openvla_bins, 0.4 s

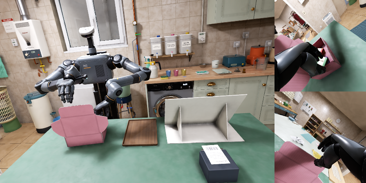R -384 49 858, 11 99 -13, 0 -13 -99, 38, tips 17 20 124, 26 74 124, 6 74 124, -13 40 66. L -233 179 1016, 4 97 25, 100 -6 7, 30, tips 17 -23 123, 26 -70 124, 6 -70 125, -13 -40 66. Base. Camera 614, -10 -93 -35

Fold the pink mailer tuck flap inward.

128 129 127 128 128 128 100 128 128 128 128 128 128 128 128 128 128 128 128 129 129 127 128 128 128 80 128 128 128 128 128 128 128 128 128 128 128 128 128 128 128
